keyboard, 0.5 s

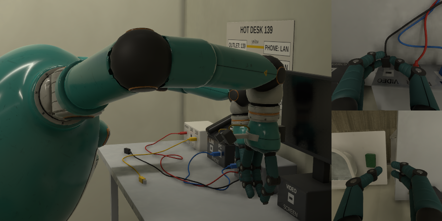R 187 317 911, -1 100 0, -30 0 95, 19, tips 0 -18 145, 12 17 147, -12 17 147. L 228 416 1346, 5 99 -11, -17 12 98, 11, tips 0 14 144, 12 -12 145, -12 -17 146. Base. Camera 471, 0 17 99, 100 0 0

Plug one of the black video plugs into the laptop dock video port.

L> d6 f1 w5 i1 j1 x11 thumb 0 -4 -2 index 0 3 -1 middle 0 3 -1
